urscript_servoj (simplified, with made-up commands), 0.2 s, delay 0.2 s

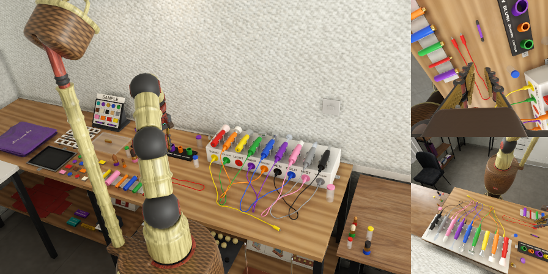R joints -34 26 28 75 0 51 -37, 572 365 168, -1 -1 -100, 94 -33 0, 23. Torso joints 246. Base. Camera -702 -671 1319, 70 44 -57, 46 -88 -11
servoj([-0.5949, 0.4540, 0.4815, 1.3164, -0.0058, 0.8970, -0.6378])
rq_move(211)
set_torso([0.246])
set_base([0.000, 0.000, 0.0000])

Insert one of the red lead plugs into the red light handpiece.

servoj([-0.7097, 0.5086, 0.4839, 1.2816, 0.0086, 0.8856, -0.8845])
set_base([0.000, 0.000, 0.0002])
